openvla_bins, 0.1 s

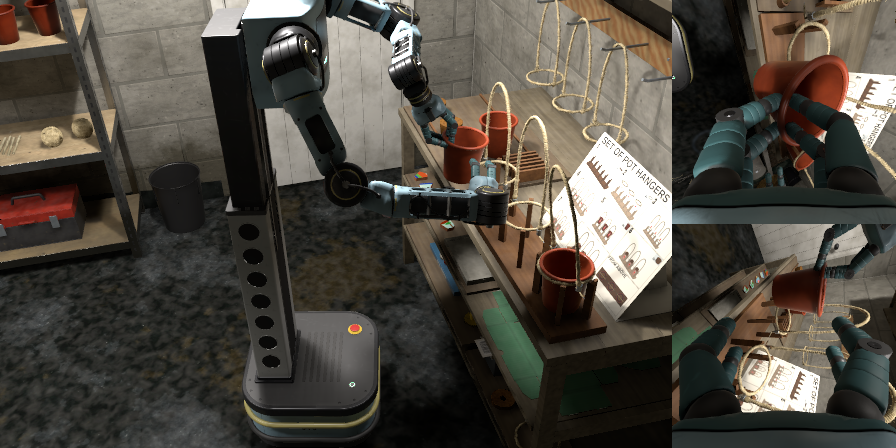R 333 -88 1647, 5 -24 97, 14 -96 -24, 100, tips 19 -58 131, 19 58 131, -19 58 131, -19 -58 131. L 286 -223 1805, 53 66 54, 84 -48 -24, 2, tips 18 11 130, 19 -8 130, -19 -9 131, -19 8 131. Base. Camera 1931, -7 -81 -59

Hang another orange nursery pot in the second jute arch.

128 129 128 128 128 128 228 128 128 128 128 128 128 128 128 128 128 128 128 128 128 128 128 128 128 0 128 128 128 128 128 128 128 128 128 128 128 128 132 107 128
